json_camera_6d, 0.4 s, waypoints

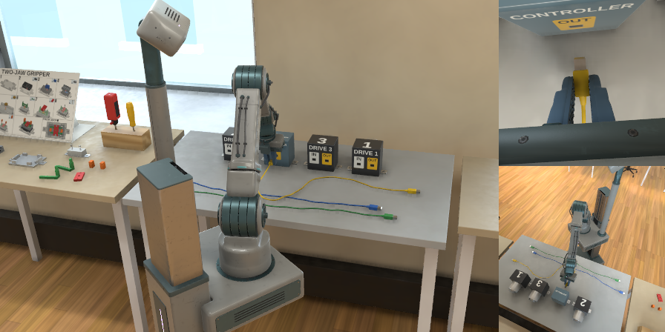R 80 -19 2221, 15 70 70, 94 11 -32, 15. Base. Camera 1917, -5 -89 -46
{"arm": {"position": [0.080, -0.019, 2.221], "rotation": [0.298, -0.706, 0.643, 0.942, 0.110, -0.317], "gripper": 0.015}, "base": [0.000, 0.000, 0.000]}

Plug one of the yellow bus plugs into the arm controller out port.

{"arm": {"position": [0.081, -0.019, 2.225], "rotation": [0.296, -0.708, 0.642, 0.943, 0.108, -0.316], "gripper": 0.000}, "base": [0.000, 0.000, 0.001]}
